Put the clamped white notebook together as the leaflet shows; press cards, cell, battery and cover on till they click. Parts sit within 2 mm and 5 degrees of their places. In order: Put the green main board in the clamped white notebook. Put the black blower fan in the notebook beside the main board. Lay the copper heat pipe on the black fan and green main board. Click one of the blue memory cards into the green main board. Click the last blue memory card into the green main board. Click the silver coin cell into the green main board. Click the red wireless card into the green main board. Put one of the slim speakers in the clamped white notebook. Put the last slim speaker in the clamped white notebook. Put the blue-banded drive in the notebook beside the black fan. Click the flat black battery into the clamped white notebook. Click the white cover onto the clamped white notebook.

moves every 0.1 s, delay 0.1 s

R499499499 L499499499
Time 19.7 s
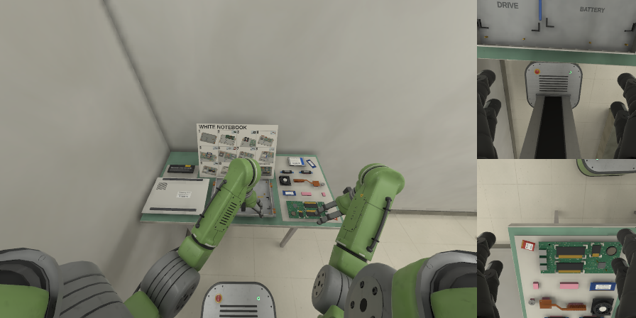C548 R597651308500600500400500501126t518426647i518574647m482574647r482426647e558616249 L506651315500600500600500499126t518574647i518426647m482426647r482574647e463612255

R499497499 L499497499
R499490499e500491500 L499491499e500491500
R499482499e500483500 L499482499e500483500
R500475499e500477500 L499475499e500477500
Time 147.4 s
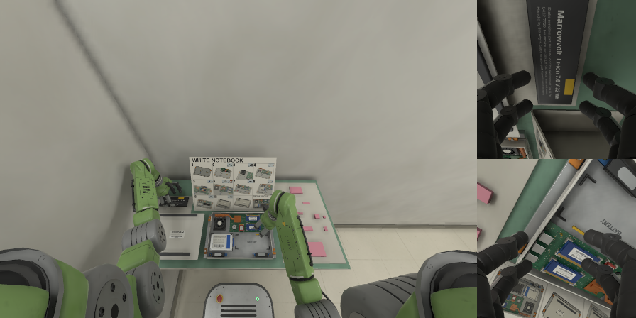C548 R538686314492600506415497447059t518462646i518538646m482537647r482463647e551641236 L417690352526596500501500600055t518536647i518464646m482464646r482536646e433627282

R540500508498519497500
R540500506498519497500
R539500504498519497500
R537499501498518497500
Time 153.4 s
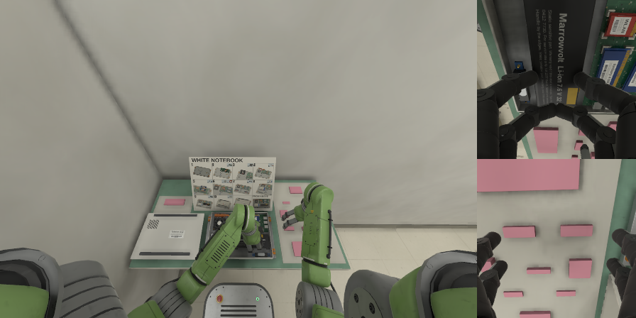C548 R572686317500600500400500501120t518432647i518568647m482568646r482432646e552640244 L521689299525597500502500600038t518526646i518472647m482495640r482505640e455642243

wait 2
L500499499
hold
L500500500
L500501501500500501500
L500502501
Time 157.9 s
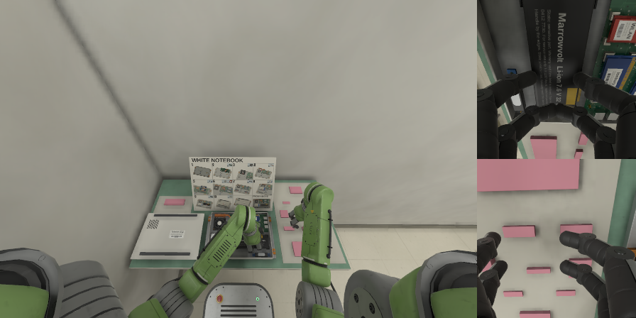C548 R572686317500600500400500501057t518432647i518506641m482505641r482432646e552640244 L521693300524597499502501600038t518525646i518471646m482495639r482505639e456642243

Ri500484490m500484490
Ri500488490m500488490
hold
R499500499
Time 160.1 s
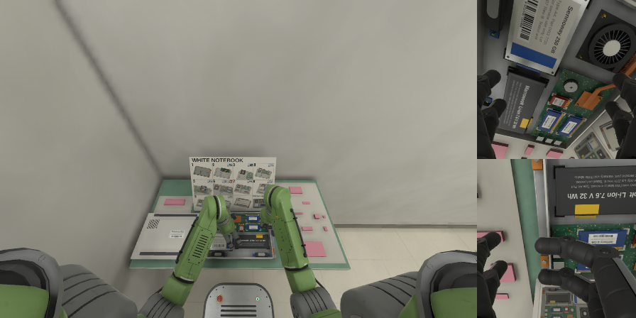C547 R530686315501600500400501501040t518432647i518488628m482488628r482432646e549642243 L487687312517598506459502591121t518568647i518432647m482432647r482568647e451641237

R447499496 L449500517499481504500
R447499496 L449500516499481504500
R448499497 L449500514498481503500
R448499497 L448499511498480503500
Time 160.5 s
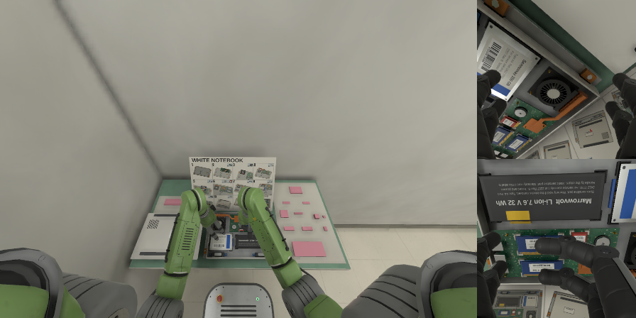C548 R508686314501600500400501501040t518432647i518488628m482488628r482432646e543642250 L465687319512599507435502576121t518568647i518432647m482432647r482568647e452641240

R447499497 L449499506498480503500
R447499496 L449500501498481503500
R448499496 L449500497498481503500
R448499497 L449500493498481503500
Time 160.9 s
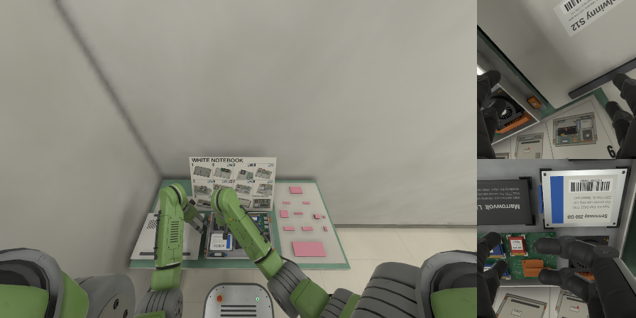C548 R485686312501600500400501501040t518432647i518488628m482488628r482432646e533640257 L443687321507600507416502554121t518568647i518432647m482432647r482568647e451640243

R448499497 L449500489497481503500
R449498497 L449499486497480502500
R450498497 L450499484497481502500
R453498498500501502500 L453499484497482502500
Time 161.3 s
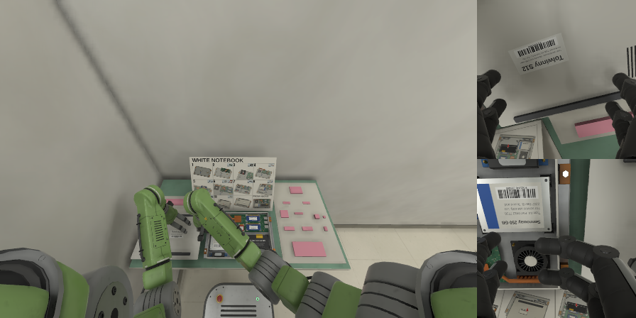C548 R463686311501600500400501501040t518432647i518488628m482488628r482432646e519635263 L421687316503600504404502527121t518568647i518432647m482432647r482568647e449640245

R459499498 L458500486497484502500
R468502498 L466501489498487502500
R477505499 L474503490498490502500
R488507499 L485505493499494501500
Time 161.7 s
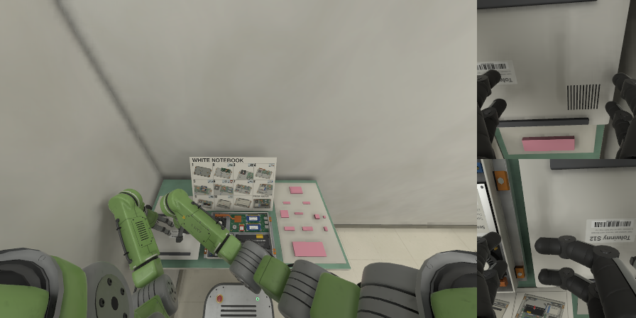C548 R446687310501600500400501502040t518432647i518488628m482488628r482432646e509629267 L404688311501600501400501505121t518568647i518432647m482432647r482568647e446639248

R496507500 L494506497500497501500
R500505500 L499504499
hold
L501500499
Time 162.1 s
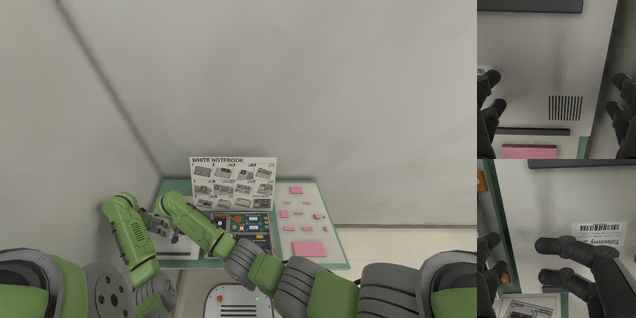C548 R443690310500600500400500502040t518432647i518488628m482488628r482432646e508629267 L401690310500600501400500501121t518568647i518432647m482432647r482568647e446640248

R501499499
hold
hold
hold
R502499499
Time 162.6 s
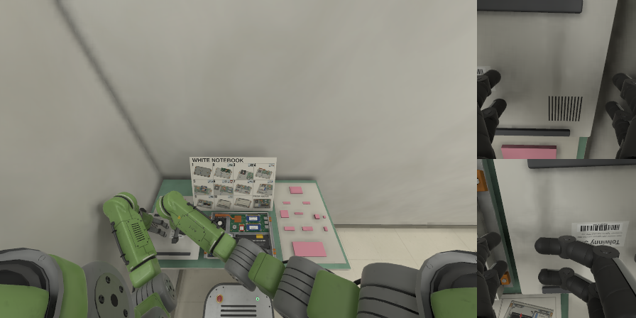C548 R444690310500600500400500502040t518432647i518488628m482488628r482432646e508629267 L401690310500600501400500501121t518568647i518432647m482432647r482568647e446640248

R503499499 L502498500
hold
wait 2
Li500512501m500511501
Li500526504m500526504
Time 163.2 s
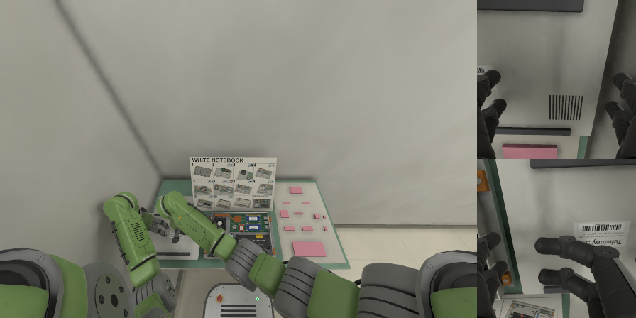C548 R444690310500600500400500502040t518432647i518488628m482488628r482432646e508629267 L401690310500600501400500501120t518568647i518432647m482433647r482568647e446640248

Li500526503m500526503
Li500525501m500525501
Li500525498m500525498
Li500525496m500525496
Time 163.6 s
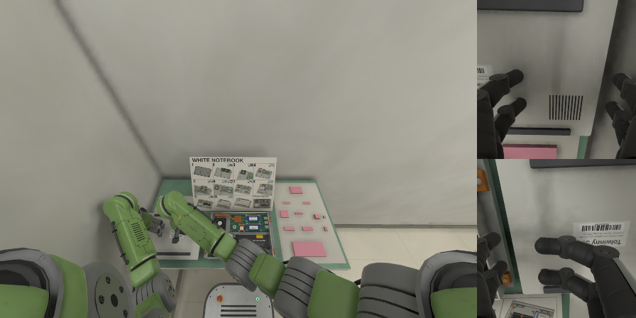C548 R444690310500600500400500502040t518432647i518488628m482488628r482432646e508629267 L401690310500600501400500501090t518568647i518462650m482463650r482568647e446640248

Li500524494m500524494
Li500523492m500523492
Li500522490m500522490
Li500521489m500521489
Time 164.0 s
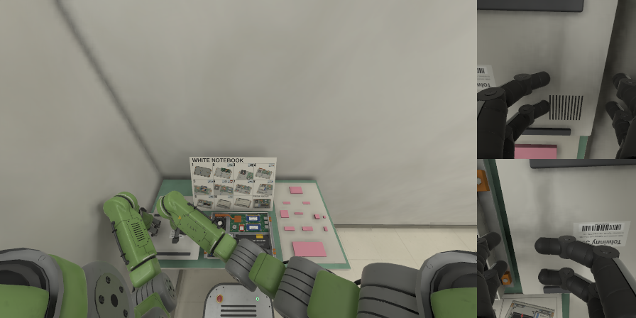C548 R444690310500600500400500502040t518432647i518488628m482488628r482432646e508629267 L401690310500600501400500501060t518569647i518492642m482492643r482568647e446640248

Li500516489m500515489
Li500510491m500510491
R501500499 L501500498i500505494m500505494
R501503497 L501503497
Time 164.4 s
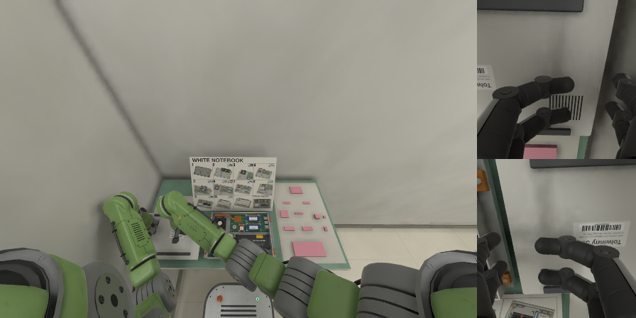C548 R444690310500600500400500502040t518432647i518488628m482488628r482432646e508629267 L401690310500600501400500501042t518569647i518511630m482511630r482568647e446640248

R502507495501499500500 L500507496
R502509494 L499509495499500500500
R501509494 L500510495
R501509496 L500509497
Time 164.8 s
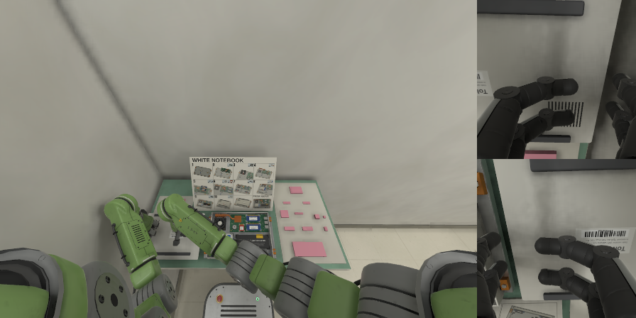C548 R444693309500600500400500501040t518432647i518488628m482488628r482432646e509630266 L400693309500600500400500501040t518568647i518512628m482512628r482568647e446641247

R501508498 L501508498
R500506499 L502506499
R499504499 L503504499
R498502499 L504501499
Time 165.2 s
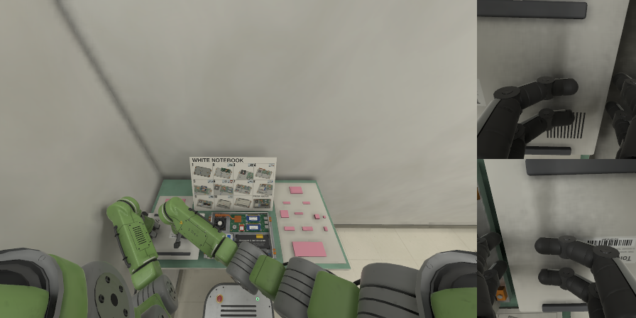C548 R444697308500600500400500501040t518432647i518488628m482488628r482432646e509630266 L401697308500600500400500501040t518568647i518512628m482512628r482568647e447642247

R497500499500500500500 L505500499
R497499499 L505499499
R497498499 L504498499
R498494499 L503494499
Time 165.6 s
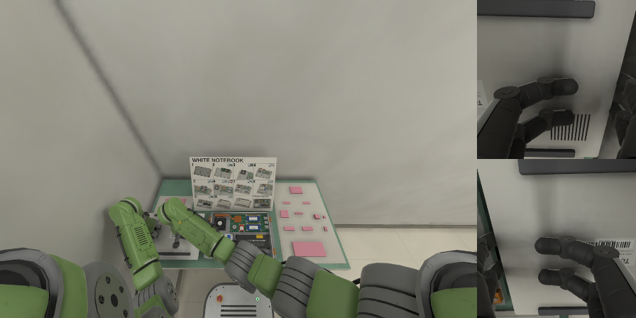C548 R443697308500600500400500501042t518430646i518488628m482488628r482430646e507629266 L402697308500600500400500501042t518570646i518512628m482512628r482570646e447642246

R500488499 L503489499r500497501
R502480499 L505482499
R507475500 L509476499
R523481500 L525482499
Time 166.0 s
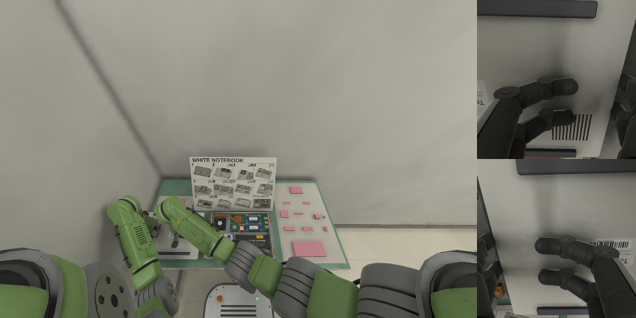C548 R443692308500600500400500501043t518429646i518488628m482488628r482429645e509630266 L403692308500600500400500501043t518571646i518512628m482512628r482571646e448640246

R539490500 L541490500
R549496499 L551496500
R552497500 L554498500
R553499500 L554499500
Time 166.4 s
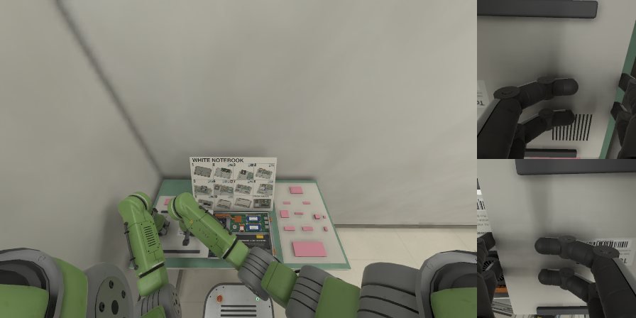C548 R460688308499600501400499501043t518429646i518488628m482488628r482429645e523637261 L420688309500600500400500501043t518571646i518512628m482512628r482572646e452640239

R552499500 L553499500
R551499500 L553499500
R551499500 L553499500
R552499500 L553500499
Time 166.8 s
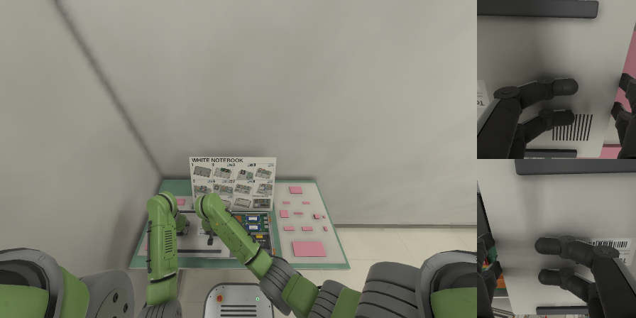C548 R482688309499600500400499501043t518429646i518488628m482488628r482428645e536642253 L442688309499600500400499501044t518572646i518512628m482512628r482572646e453641234

R553499500 L553499500
R553499499 L553499500
R551499500 L552499500
R547499500 L548499500
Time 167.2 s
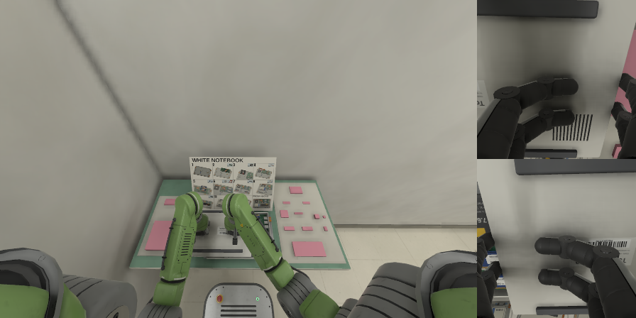C548 R504688309499600500400499501043t518429646i518488628m482488628r482428645e547643245 L465688309499600500400499501044t518572646i518512628m482512628r482572646e451642236

R541499499 L541499500
R533501499 L533501499
R524504499 L525504499
R513506499 L514505500
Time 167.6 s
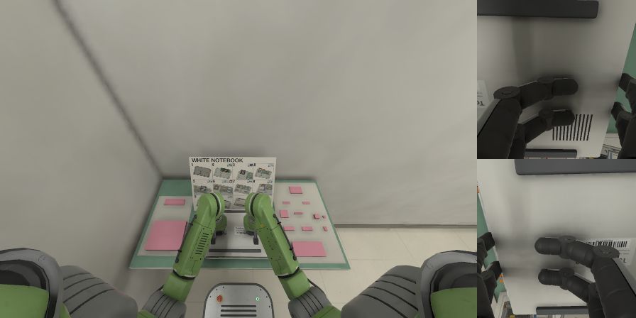C548 R521689309499600500400499501043t518429646i518488628m482488628r482428645e550643239 L481689309499600500400499501044t518572646i518512628m482512628r482572646e452643240

R505506499 L505506500
R500504499 L501504499
L500502499
R499500498
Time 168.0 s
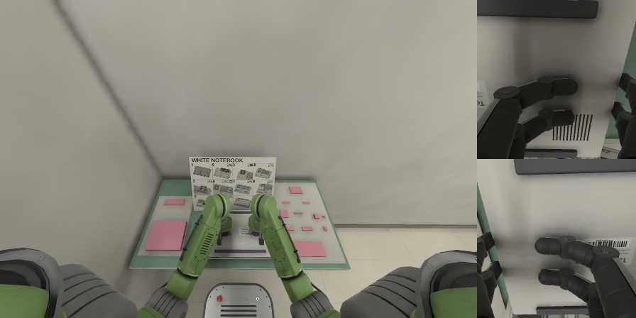C548 R523691309500600500400500501044t518428646i518488628m482488628r482428645e550644238 L484691309500600499400500501044t518572646i518512628m482512628r482572646e453644240

hold
hold
hold
R498501499 L499501499
R498503499 L498503499
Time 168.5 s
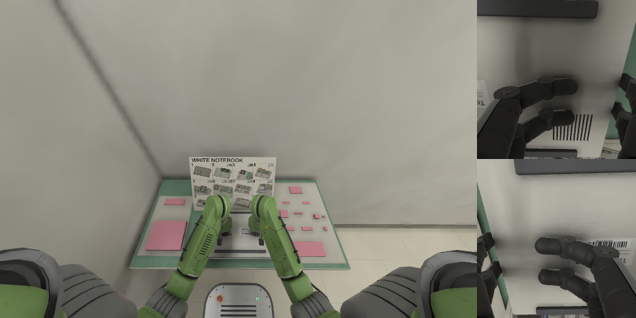C548 R523691309500600500400500501044t518428646i518488628m482488628r482428645e550644238 L484691309500600500400500501044t518572646i518512628m482512628r482572646e453644240

R498503498 L498503499501500500500
R498503498 L499503500
R498503499 L499503499
R499503499 L499503499
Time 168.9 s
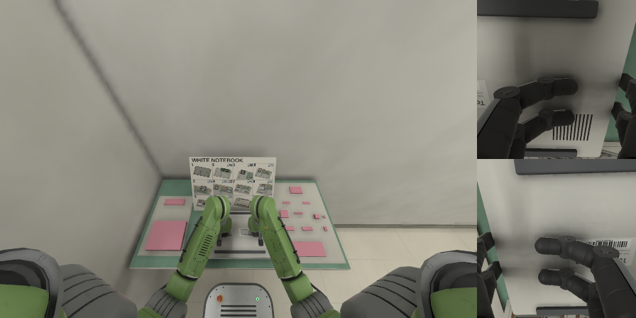C548 R523693309500600500400500501043t518429646i518488628m482488628r482428645e551644238 L483693309500600500400500501044t518572646i518512628m482512628r482572646e452644239

R499503499 L499503500
R499503499 L500503500
R499502499 L500503500
R499502499 L500502500
